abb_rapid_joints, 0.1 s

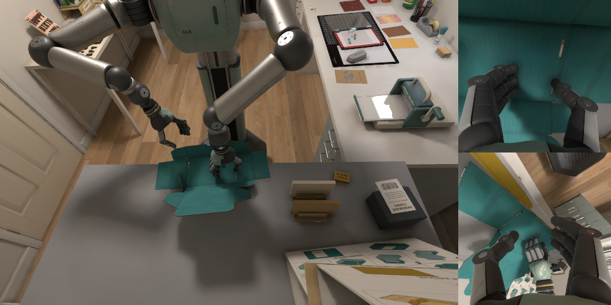R joints 85 55 -101 131 -57 -13 9, 412 -124 939, 14 37 -92, -88 48 6, 54, tips 0 -37 145, 23 35 146, 0 35 146, -23 36 146. L joints 92 14 -123 91 -57 2 83, 503 68 840, 0 -1 -100, -10 99 -1, 55, tips 0 37 145, 23 -35 146, 0 -36 146, -23 -35 146. Torso joints 788. Base. Camera 981 195 1666, -56 -12 -82, -5 99 -11
T_ROB_R: MoveAbsJ [85.1,55.2,-101.2,130.5,-56.7,-13.0,8.8], vmax, fine, tool0;
T_ROB_R: g_MoveTo 54.0;
T_ROB_R: Set_thumb [0.0,-36.6,145.1];
T_ROB_R: Set_index [23.0,35.0,146.4];
T_ROB_R: Set_middle [0.0,35.1,146.3];
T_ROB_R: Set_ring [-23.0,35.5,146.4];
T_ROB_L: MoveAbsJ [92.2,14.2,-122.5,91.4,-57.4,1.7,82.9], vmax, fine, tool0;
T_ROB_L: g_MoveTo 55.1;
T_ROB_L: Set_thumb [0.0,37.3,144.5];
T_ROB_L: Set_index [23.0,-34.9,146.5];
T_ROB_L: Set_middle [0.0,-35.6,146.4];
T_ROB_L: Set_ring [-23.0,-34.9,146.3];
Set_torso [788.1];
Set_base [0.0,0.0,0.0];

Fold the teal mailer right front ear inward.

T_ROB_R: MoveAbsJ [81.6,61.5,-99.7,128.9,-50.5,-6.1,11.8], vmax, fine, tool0;
T_ROB_R: g_MoveTo 54.2;
T_ROB_R: Set_thumb [0.0,-36.9,145.1];
T_ROB_R: Set_index [23.0,35.6,147.2];
T_ROB_R: Set_middle [0.0,35.0,146.1];
T_ROB_R: Set_ring [-23.0,34.7,147.0];
T_ROB_L: MoveAbsJ [91.0,13.6,-123.3,90.1,-56.9,1.7,81.9], vmax, fine, tool0;
T_ROB_L: g_MoveTo 53.2;
T_ROB_L: Set_thumb [0.0,38.2,145.7];
T_ROB_L: Set_index [23.0,-35.2,147.0];
T_ROB_L: Set_middle [0.0,-33.1,146.6];
T_ROB_L: Set_ring [-23.0,-42.2,148.3];
Set_torso [787.2];
Set_base [0.0,-0.1,0.0];
